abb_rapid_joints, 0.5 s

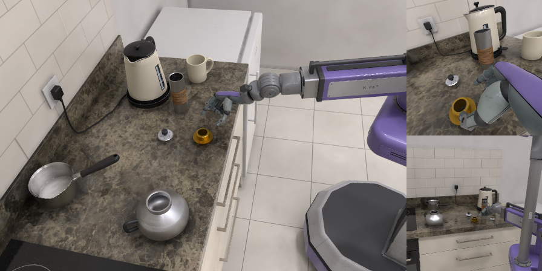R joints -34 87 27 -8 -28 73, 620 414 76, 21 74 -64, 96 -27 0, 38, tips 15 9 122, 16 86 122, 6 37 87, -9 32 79, -19 32 71. Torso joints 620. Base. Camera 59 1138 946, 44 -53 -72, -81 -58 -7
MoveAbsJ [-34.3,87.0,26.7,-8.3,-27.9,72.9], vmax, fine, tool0;
g_MoveTo 37.7;
Set_thumb [15.4,8.6,122.1];
Set_index [15.6,85.9,122.4];
Set_middle [6.0,36.7,87.2];
Set_ring [-8.9,31.6,78.7];
Set_little [-18.6,32.3,70.8];
Set_torso [620.2];
Set_base [0.0,0.0,0.0];

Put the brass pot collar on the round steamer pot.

MoveAbsJ [-34.6,87.1,28.4,-11.6,-29.9,75.5], vmax, fine, tool0;
g_MoveTo 37.5;
Set_thumb [15.3,8.8,122.1];
Set_index [15.5,86.1,122.3];
Set_middle [6.0,36.7,87.1];
Set_ring [-8.2,31.8,77.8];
Set_little [-18.3,33.0,71.6];
Set_base [-0.1,0.1,0.0];
